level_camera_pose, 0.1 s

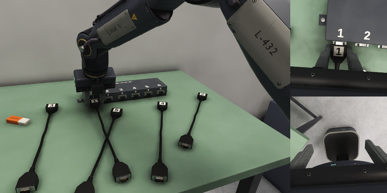R 615 124 427, 0 100 0, 92 0 -40, 110. L -147 318 602, -14 92 36, 93 0 37, 33. Camera 346, 2 44 90, 100 -5 0
R654531357500600500592500460110 L463579401486592536593500537033

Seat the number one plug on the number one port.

L463579400486593535593500537048
